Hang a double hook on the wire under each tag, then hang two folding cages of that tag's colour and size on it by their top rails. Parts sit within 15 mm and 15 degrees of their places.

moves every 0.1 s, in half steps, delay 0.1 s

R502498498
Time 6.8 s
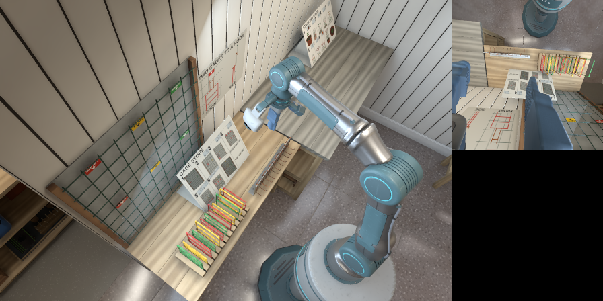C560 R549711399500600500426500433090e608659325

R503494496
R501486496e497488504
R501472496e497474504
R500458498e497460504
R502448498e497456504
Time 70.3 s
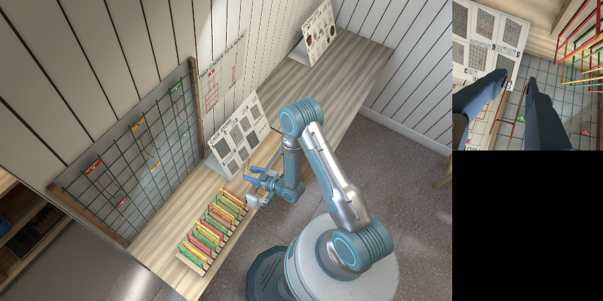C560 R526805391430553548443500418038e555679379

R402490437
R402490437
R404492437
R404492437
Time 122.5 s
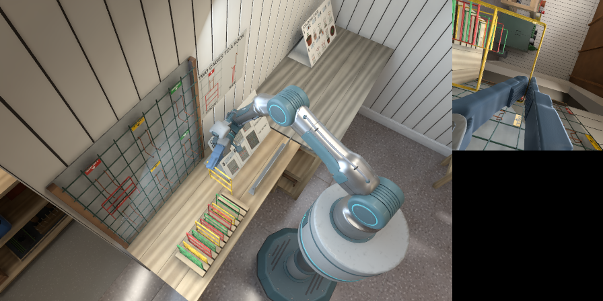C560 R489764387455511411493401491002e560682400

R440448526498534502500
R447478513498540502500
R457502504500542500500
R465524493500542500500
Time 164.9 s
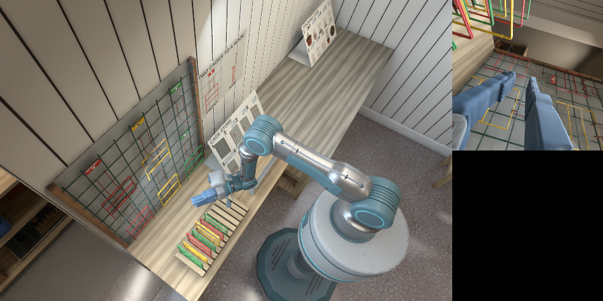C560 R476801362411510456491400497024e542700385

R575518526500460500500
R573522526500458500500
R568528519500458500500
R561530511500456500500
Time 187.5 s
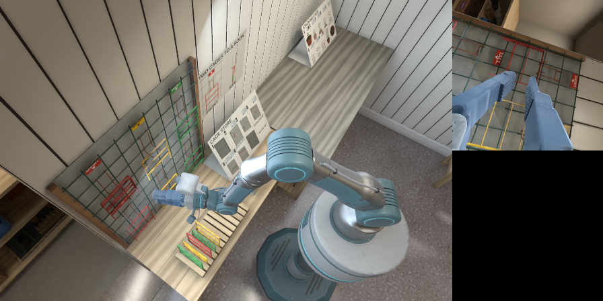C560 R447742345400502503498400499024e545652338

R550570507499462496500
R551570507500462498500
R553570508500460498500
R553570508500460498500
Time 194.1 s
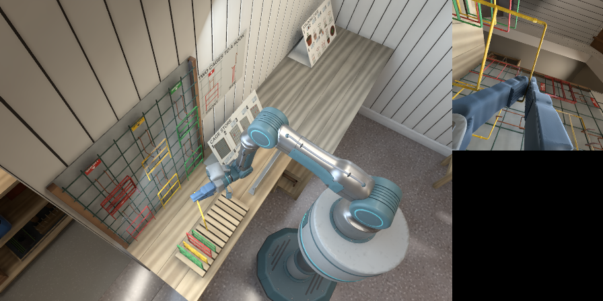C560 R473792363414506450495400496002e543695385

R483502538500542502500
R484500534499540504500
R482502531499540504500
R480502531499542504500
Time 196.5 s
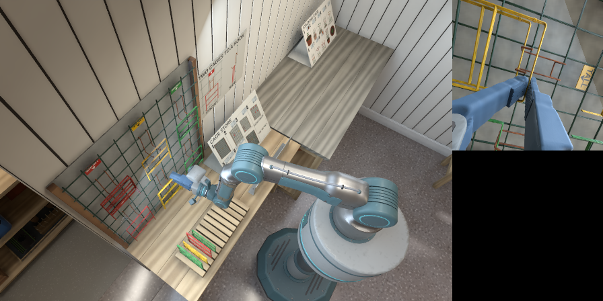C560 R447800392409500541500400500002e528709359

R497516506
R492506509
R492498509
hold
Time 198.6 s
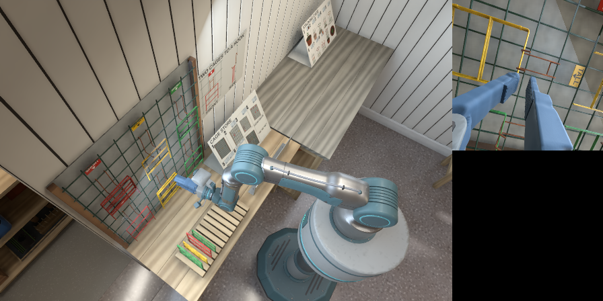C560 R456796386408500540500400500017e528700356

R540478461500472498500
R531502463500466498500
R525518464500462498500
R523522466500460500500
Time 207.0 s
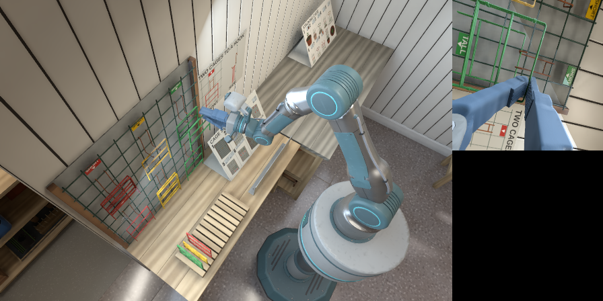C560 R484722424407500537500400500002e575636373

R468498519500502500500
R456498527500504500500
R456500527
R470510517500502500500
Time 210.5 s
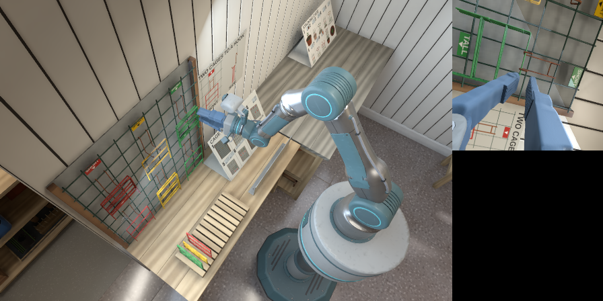C560 R485724422407501538500400500020e574637373

R509560418502464498500
R495570418502458498500
R491576419500458498500
R493576417500458498500
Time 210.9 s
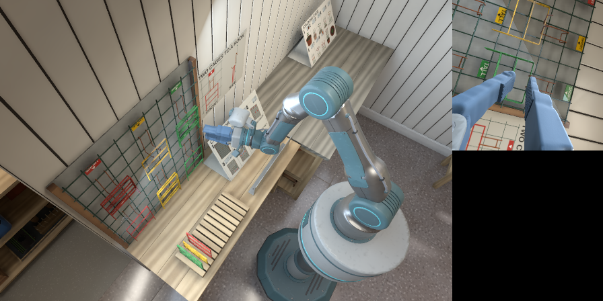C560 R486736406401502515498400499024e569645380

R495576416500456498500
R495576416500456498500
R493576417500456498500
R493578415501456496500
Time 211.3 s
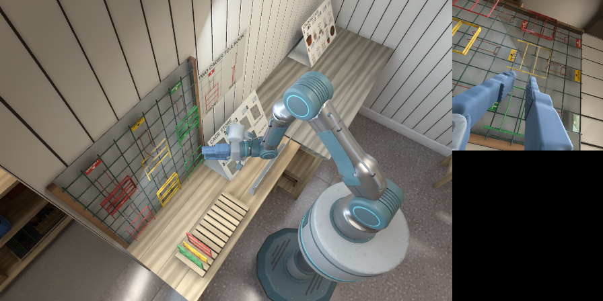C560 R485752390401503487497400498024e562659387

R495578416501456496500
R497576416501458496500
R497576418501458496500
R496576420501458496500
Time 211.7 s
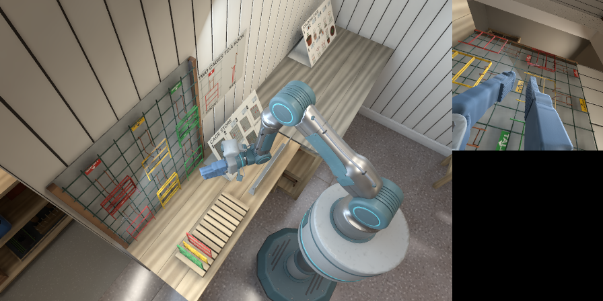C560 R483768374409506459495400497024e554672389

R496576420500458498500
R498576420500458498500
R498576420501458496500
R498576422501460496500
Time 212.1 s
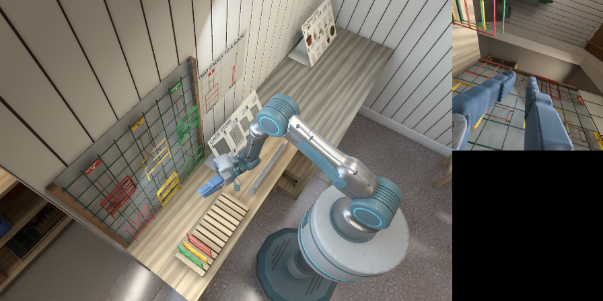C560 R482784358425507435495400495024e546688388

R498576422501460496500
R497574426503460496500
R496572432503460496500
R495568440500464498500
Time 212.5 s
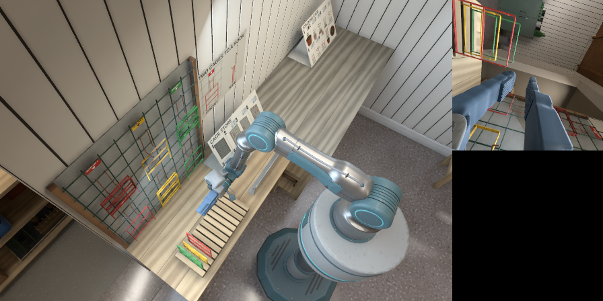C560 R481799343446509416494400493024e539704382

R494558454500472498500
R494540468500480498500
R497520483502488498500
hold
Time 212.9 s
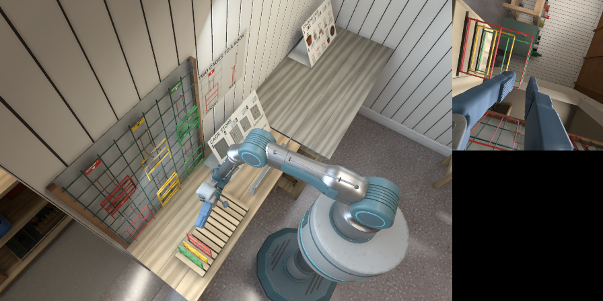C560 R479810334463510408494401492024e536717377

hold
hold
hold
hold
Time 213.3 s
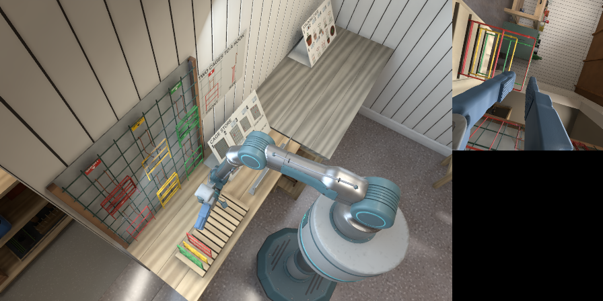C560 R479811334464511407494401491024e536716377

R502496502
hold
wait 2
R489498482
R478500463
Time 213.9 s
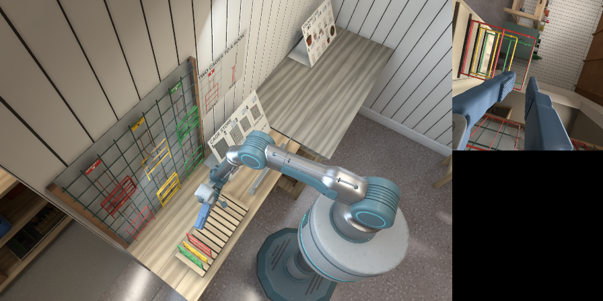C560 R479811334464511407494401491024e535716376

R472502454
R475502461
R478502465
R483502470498502502476
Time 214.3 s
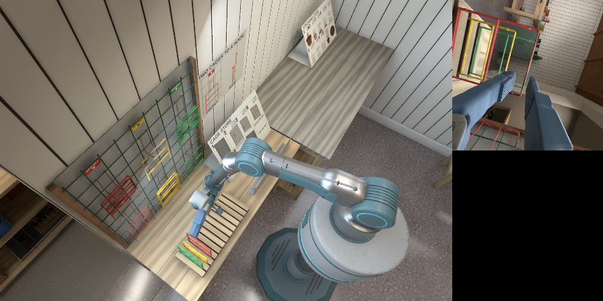C560 R473811326464511407494401491024e532718370

R489502482
R497504493
hold
hold
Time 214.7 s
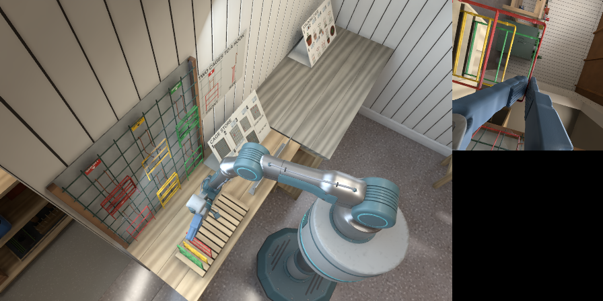C560 R471813323463510407494400492002e532720368

R504496501
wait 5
R504496501
hold
hold
R504472501
R504446501
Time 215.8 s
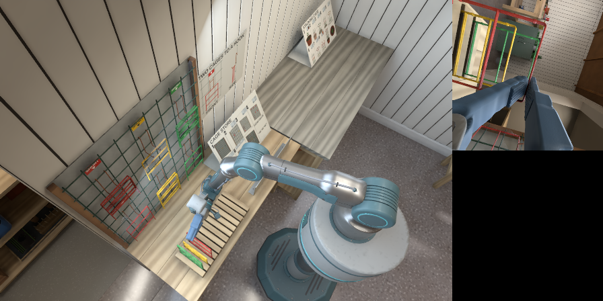C560 R471811323463509407495400492002e532719368

R504422503
R501416504
R491410515500506500500
R479410527500512500500
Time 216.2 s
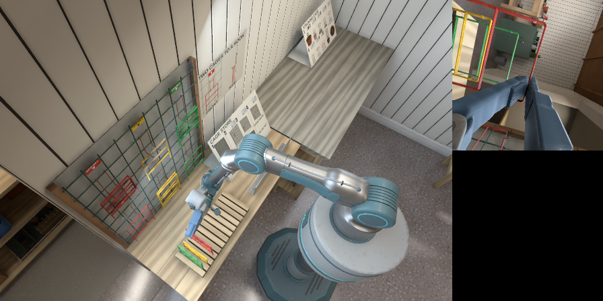C560 R470796324462510408494401492002e532703368

R463412544500522500500
R453416558500530502500
R447418565500536502500
R447420565500536502500
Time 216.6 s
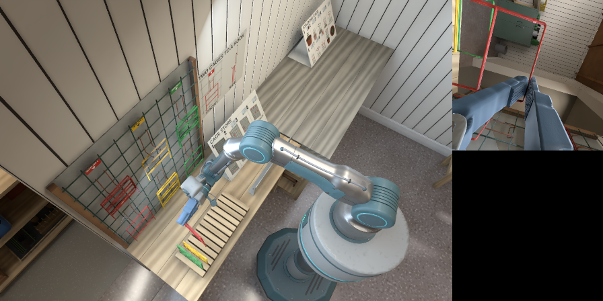C560 R461779335445510417493401493002e536688370

R448428562500538502500
R449440556500538502500
R454460542498540500500
R458476531498540500500
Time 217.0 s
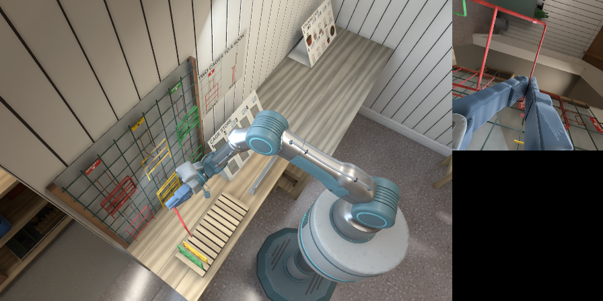C560 R451767346426509434492400495002e539677370

R466496518500542502500
R470508511502540502500
R475520504500540500500
R478528500500540500500
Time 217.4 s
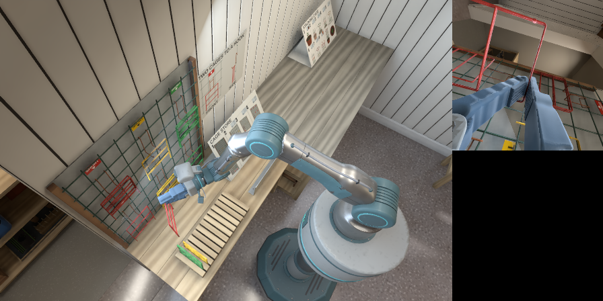C560 R443768349410508457492400497002e537676363

R480536496500542500500
R481540490500540500500
R484546487500540500500
R488548486500538502500
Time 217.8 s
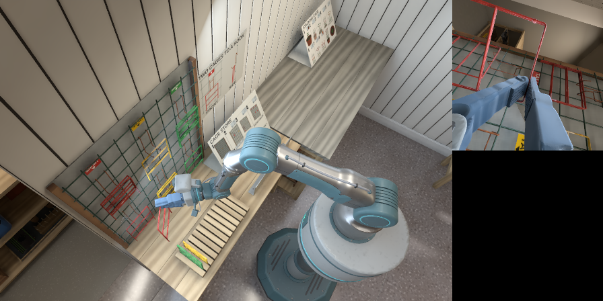C560 R439776348402508482492400500002e532681352

R488550486500538502500
R488550486500538500500
R488550486500540500500
R488550488500540500500
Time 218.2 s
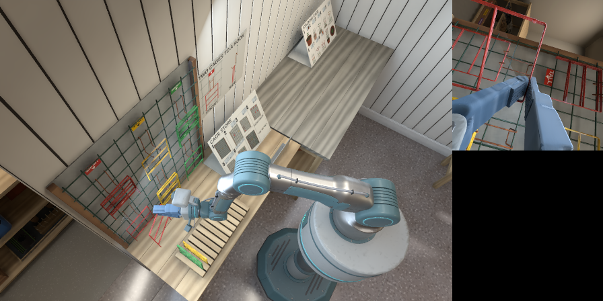C560 R436786345401507508493400502002e527690337

R483548493500538502500
R480544498500536502500
R479534504500530500500
R480522509500522500500
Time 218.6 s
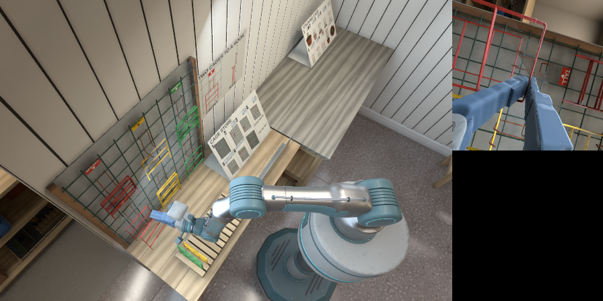C560 R431796345405507532494400504002e525702325

R489508506500512500500
hold
R502496498
hold
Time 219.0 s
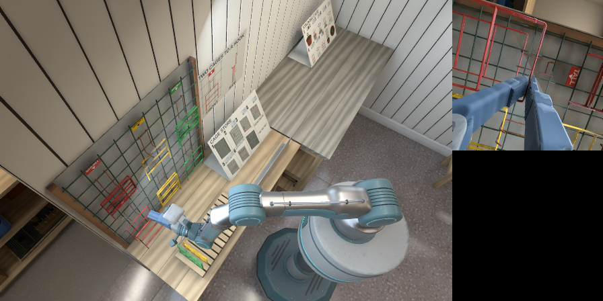C560 R429797346407507537494400504002e524704323

hold
hold
R488496510500502500500
R472496521500504500500
R458498529498506500500
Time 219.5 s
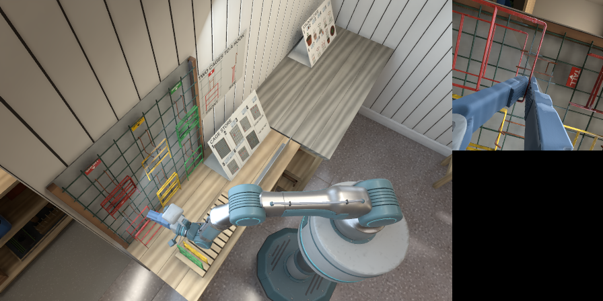C560 R426797347408507538494400504002e524706324

R460500529498506500500
R472508521
R485518514
R497526506
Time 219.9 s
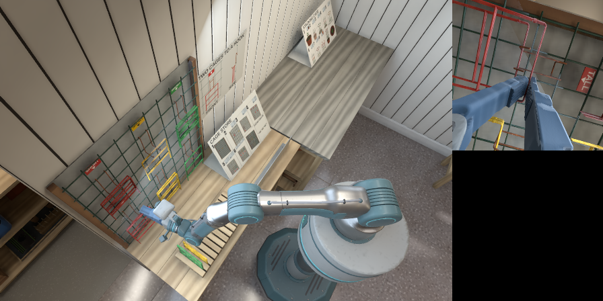C560 R420800352409507540494400505002e524711326

R502524502
R497516504
R490506508
R492500509
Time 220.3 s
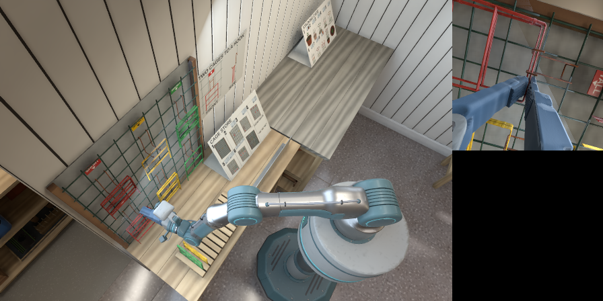C560 R418804353409507540494400504002e524716327

hold
hold
hold
R502494500500500500511
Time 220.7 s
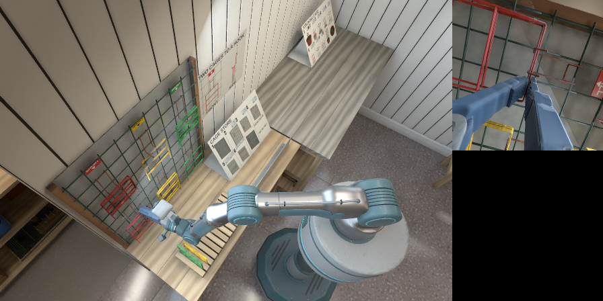C560 R418804353409507540494400504002e524716327

R502492500
hold
R504494501
hold
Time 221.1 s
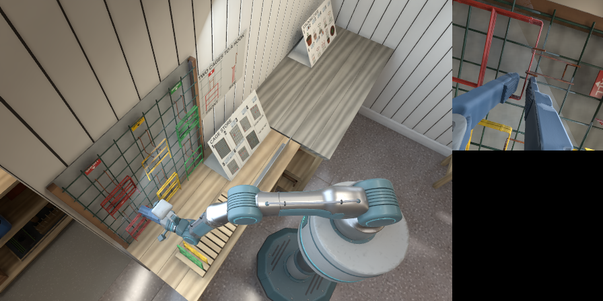C560 R417803353409507540494400504017e524716328

hold
R523488488
R544478473
R556460463
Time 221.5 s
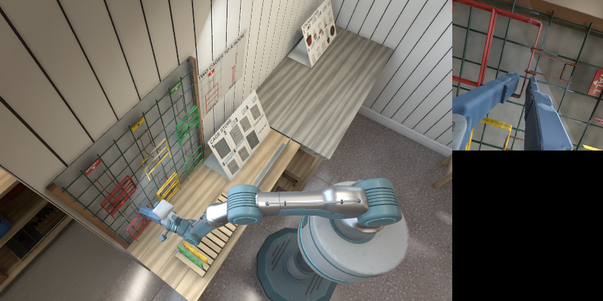C560 R421802351409508540494400505017e524712326

R558448462502500502507
R557446466500494502500
R559456468500484500500
R553478479500474500500
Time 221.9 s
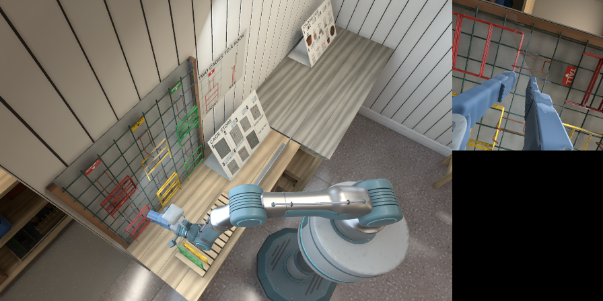C560 R432793343407507535494400504024e525698322

R545500486502466500500
R540516491500460500500
R540520491500460500500
R543522490500460500500
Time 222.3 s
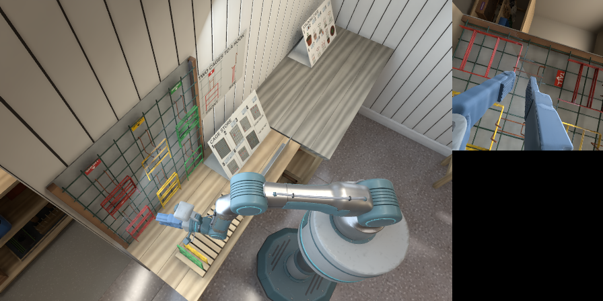C560 R440795341401508512492400502024e525697332

R541522487500458500500
R541520489500458500500
R543520490500458500500
R545522490500458500500
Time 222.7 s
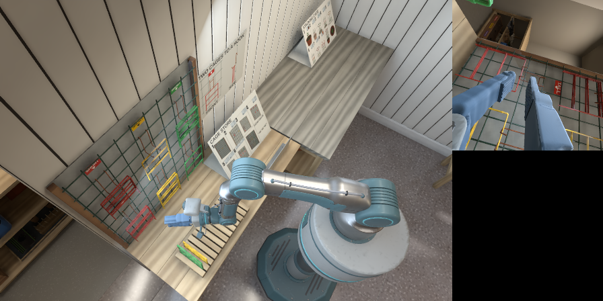C560 R448799339401508485492400500024e526700346

R545522490500458500500
R545520490500458500500
R545520490498458500500
R545520490498460500500
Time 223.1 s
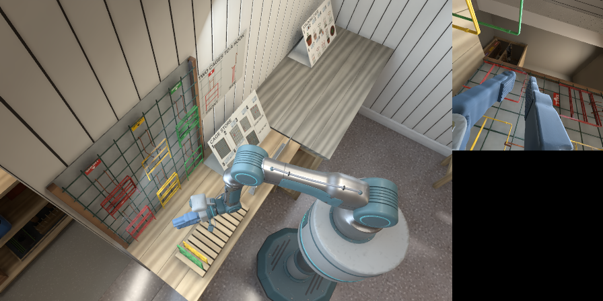C560 R456804337409508459492400498024e529705359

R547522490500460500500
R547522490500458498500
R544522492500458498500
R543524490500458500500
